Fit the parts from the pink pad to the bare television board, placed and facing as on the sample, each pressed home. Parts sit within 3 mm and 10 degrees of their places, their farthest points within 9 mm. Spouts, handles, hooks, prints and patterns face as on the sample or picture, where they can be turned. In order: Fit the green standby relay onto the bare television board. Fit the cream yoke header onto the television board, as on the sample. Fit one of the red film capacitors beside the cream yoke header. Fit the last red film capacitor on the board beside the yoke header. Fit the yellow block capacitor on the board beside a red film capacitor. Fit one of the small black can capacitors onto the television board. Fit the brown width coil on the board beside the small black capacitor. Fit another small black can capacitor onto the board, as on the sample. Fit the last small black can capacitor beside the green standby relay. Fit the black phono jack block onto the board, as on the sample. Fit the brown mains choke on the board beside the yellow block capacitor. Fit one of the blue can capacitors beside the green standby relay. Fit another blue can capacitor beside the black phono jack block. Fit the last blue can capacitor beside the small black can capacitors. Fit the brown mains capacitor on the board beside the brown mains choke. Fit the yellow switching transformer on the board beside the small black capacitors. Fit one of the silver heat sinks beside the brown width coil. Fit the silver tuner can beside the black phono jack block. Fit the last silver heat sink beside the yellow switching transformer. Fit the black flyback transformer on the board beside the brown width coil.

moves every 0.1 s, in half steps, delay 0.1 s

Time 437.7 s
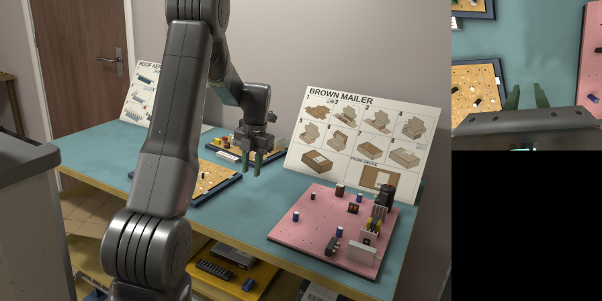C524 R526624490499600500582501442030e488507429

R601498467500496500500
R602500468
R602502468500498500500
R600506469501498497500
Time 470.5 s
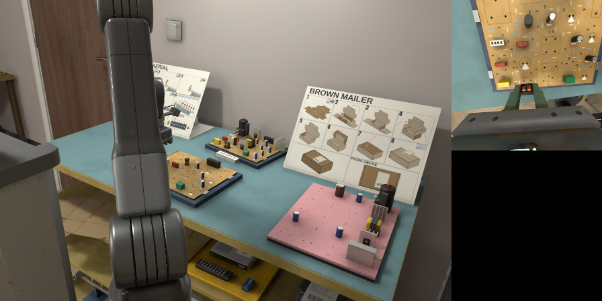C524 R451624501500600500580500440025e454507429

hold
hold
hold
R501506497
R501514497
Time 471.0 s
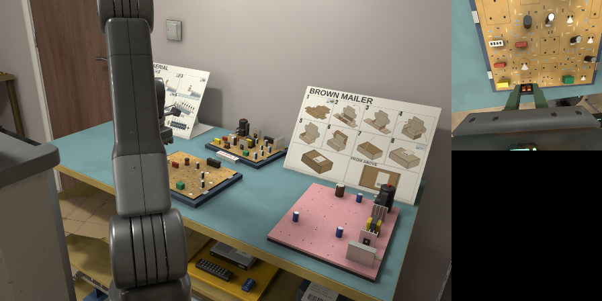C524 R451624501500600500580500440025e455507429

R501522497
R501526497
R501522497
R502514499
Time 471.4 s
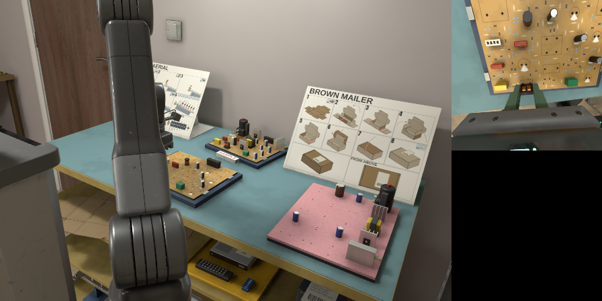C524 R451629500500600500580500440025e454509432

R502510499501500502500
R501510497
R501514497
R501518497
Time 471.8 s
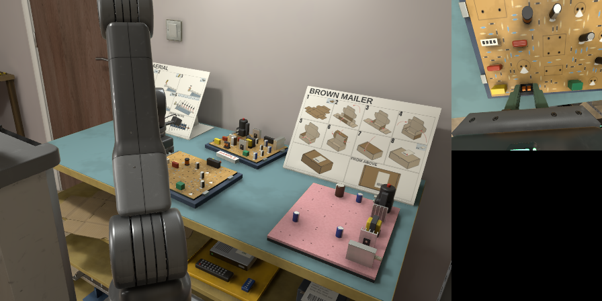C524 R451632501500600500580501440025e454509433

R501522497
R501530497
R501532497
hold
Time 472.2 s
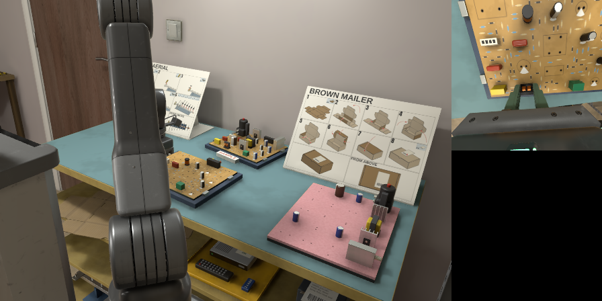C524 R451632501500600501580501440025e453510434

R501526497
R501518497
R501516497
hold
